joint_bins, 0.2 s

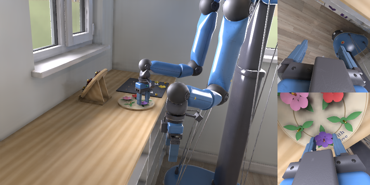R joints -18 0 100 0 -101 68, 421 -107 34, 0 0 -100, -77 -63 0, 51. L joints 47 3 107 0 -111 -47, 330 487 92, 0 0 -100, 0 -100 0, 94. Torso joints 713. Base. Camera 478 1282 603, -2 -94 -35, -100 0 6

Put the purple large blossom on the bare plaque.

128 128 128 128 128 128 178 128 128 128 128 128 128 255 128 128 128 128
